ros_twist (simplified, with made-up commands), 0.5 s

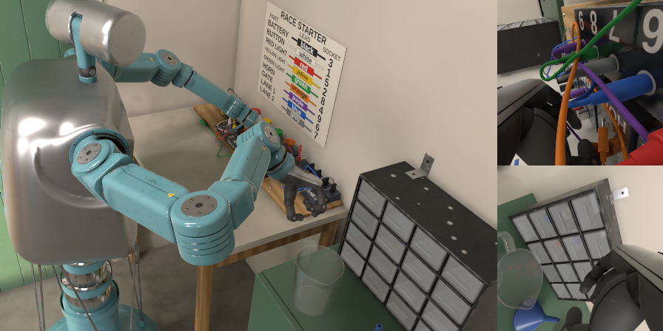R 477 -370 296, 4 -50 -87, 100 9 0, 12, tips 17 28 107, 17 66 108, 7 43 74. L 716 240 76, 83 6 -56, -7 100 0, 8, tips 18 -30 107, 18 -63 107, 6 -44 74. Base. Camera 11 -1044 994, 34 75 -58, 93 -35 9

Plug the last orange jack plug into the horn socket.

right_twist: {linear: {x: 0.000, y: 0.000, z: 0.000}, angular: {x: 0.00, y: 0.00, z: 0.00}}
right_gripper: {position: 0.012}
right_thumb: {thumb_x: 0.000, thumb_y: 0.000, thumb_z: 0.000}
right_index: {index_x: 0.000, index_y: 0.000, index_z: 0.000}
right_middle: {middle_x: 0.000, middle_y: 0.000, middle_z: 0.000}
left_twist: {linear: {x: 0.000, y: 0.000, z: 0.000}, angular: {x: 0.00, y: 0.00, z: 0.00}}
left_gripper: {position: 0.000}
left_thumb: {thumb_x: 0.001, thumb_y: -0.003, thumb_z: 0.000}
left_index: {index_x: 0.001, index_y: 0.015, index_z: 0.001}
left_middle: {middle_x: 0.000, middle_y: 0.000, middle_z: 0.000}
cmd_vel: {linear: {x: 0.000, y: 0.000}, angular: {z: 0.000}}
